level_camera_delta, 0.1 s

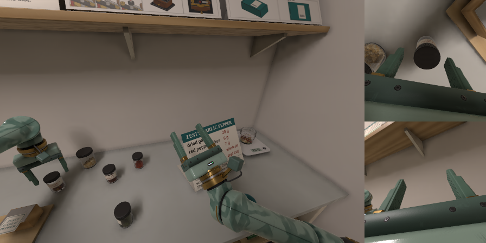R 15 213 326, -46 -52 72, 85 0 53, 78. L -515 433 359, -1 100 -1, -70 -2 -72, 78. Base. Camera 508, 0 48 88, 100 0 0

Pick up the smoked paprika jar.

R500500500 L500494500500500500500 B500500500
